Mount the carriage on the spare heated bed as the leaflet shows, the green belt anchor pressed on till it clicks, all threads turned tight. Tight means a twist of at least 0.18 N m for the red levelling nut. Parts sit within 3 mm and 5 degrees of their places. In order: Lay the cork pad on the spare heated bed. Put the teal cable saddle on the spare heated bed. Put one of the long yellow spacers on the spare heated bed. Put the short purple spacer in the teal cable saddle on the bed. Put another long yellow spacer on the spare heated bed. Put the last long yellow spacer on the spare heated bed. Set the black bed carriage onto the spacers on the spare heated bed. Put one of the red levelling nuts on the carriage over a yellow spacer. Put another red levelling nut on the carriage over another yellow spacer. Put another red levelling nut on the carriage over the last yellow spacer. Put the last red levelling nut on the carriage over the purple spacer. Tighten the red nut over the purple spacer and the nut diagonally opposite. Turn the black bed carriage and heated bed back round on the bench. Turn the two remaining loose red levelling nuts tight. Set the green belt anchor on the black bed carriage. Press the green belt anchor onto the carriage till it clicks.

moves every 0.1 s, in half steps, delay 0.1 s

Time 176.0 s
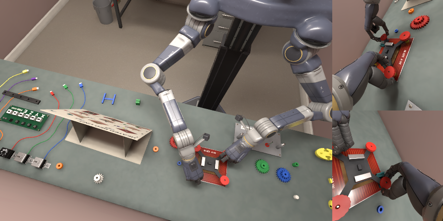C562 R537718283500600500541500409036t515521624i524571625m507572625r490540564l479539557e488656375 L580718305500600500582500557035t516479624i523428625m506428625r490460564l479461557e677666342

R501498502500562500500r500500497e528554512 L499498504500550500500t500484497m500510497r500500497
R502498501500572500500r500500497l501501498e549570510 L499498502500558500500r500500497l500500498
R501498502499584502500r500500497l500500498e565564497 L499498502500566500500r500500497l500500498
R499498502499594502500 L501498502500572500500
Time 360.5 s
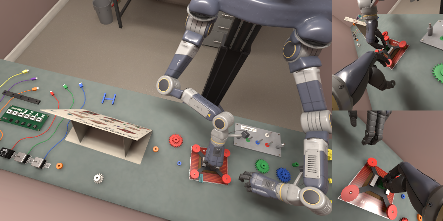C562 R559711294500600500487500401000t515541624i524549625m506550625r490540565l479539559e506673375 L595701271500600500585500448054t515488624i524419625m506419625r490460566l479461560e650653322

Rt501508497i498496498m500496498r500500497
Rt500501500i499499500m501500500r500500497l501501497
R499500502i500499500l500500498
R499502502r499501498l500500498
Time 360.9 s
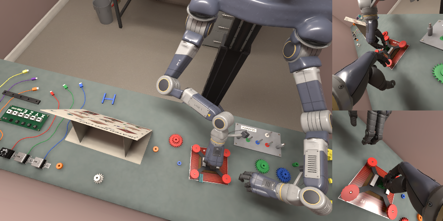C562 R559711294500600500487500401000t515542624i523551626m506550625r491540561l479540555e506673375 L595701271500600500585500448054t515488624i524419625m506419625r490460566l479461560e650653322

R499506502i500498499l500501499
R499510502l500501500
R499512502
R499514504t501507497i499496498m499496498r500500501
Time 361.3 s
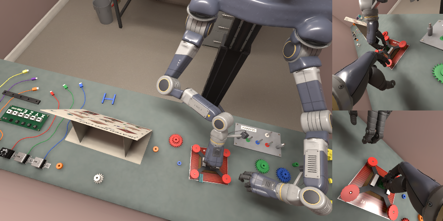C562 R559712294500600500487500401000t515541624i524550625m507550625r490541560l479541554e506674375 L595701271500600500585500448054t515488624i524419625m506419625r490460566l479461560e650653322

R499520504t502518493i497491497m499492496
R499524502t503527487i496487494m499488493r500501499l500500499
R499528504r500501497l500501498
R499528504
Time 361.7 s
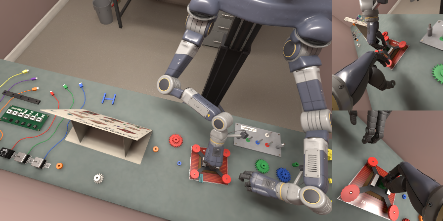C562 R559713294500600499487499401000t515544623i524547625m504547624r490542560l478541554e507674375 L595701271500600500585500448054t515488624i524419625m506419625r490460566l479461560e649653322

R501530504t504522489r500501498l500501498
R500530508i496493496r500501498l500500498
hold
hold
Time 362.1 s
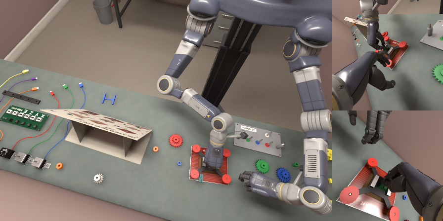C562 R560713293501600498487498401000t514548621i523545623m503546623r490543557l478542551e507674376 L595701271500600500585500448054t515488624i524419625m506419625r490460566l479461560e649653321

Ri497492496
hold
R497524510t504515492i498494497m502493495l500500501
R497512510t502500499i500504501m502504500r500500503l501498502
R499502510t501483503i502517503m503517502r500498508l501499504
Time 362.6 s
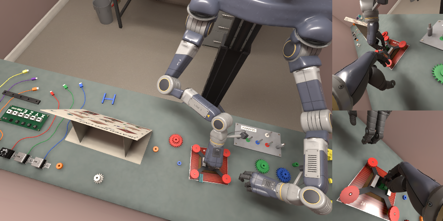C562 R560713294501600498487499401000t514549621i524546623m504547623r490543556l478541551e507674376 L595701271500600500585500448054t515488624i524419625m506419625r490460566l479461560e649653321

R498492506t501476503i500520502m502520502r500499506l501499505
R497488503i500518502
Ri499512500m501508501r500500502
Ri500504500r500500502l500500502
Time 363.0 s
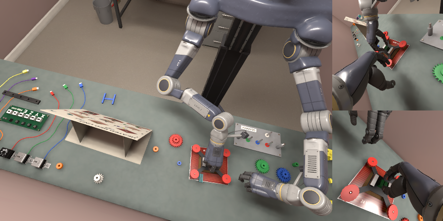C562 R559712294500600500487500401025t515527624i524566626m506567625r490541563l479540557e507674375 L595701270500600500585500448054t515488624i524419625m506419625r490460566l479461560e649653322

Rm500501500
Rr500499501l500500502
R499500502r500499501
R499502502
R499504502l500499501
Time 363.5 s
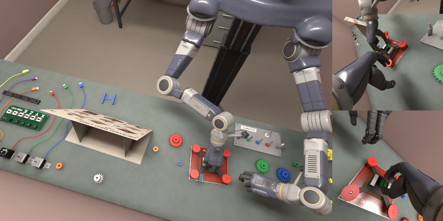C562 R559711294500600500487500401030t516524624i524569625m506569625r490541565l478540559e507674375 L595701271500600500585500448054t515488624i524419625m506419625r490460566l479461560e650653322

R499508502
R499512502
R499510502
R499504502
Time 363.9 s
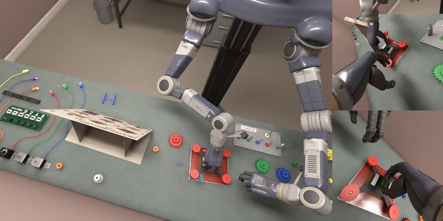C562 R559713294500600500487500401030t516524624i524569625m506569625r490540566l478539560e507675376 L595701271500600500585500448054t515488624i524419625m506419625r490460566l479461560e650653322

hold
hold
R499506504t499504500i500495500m500495500
R499510504
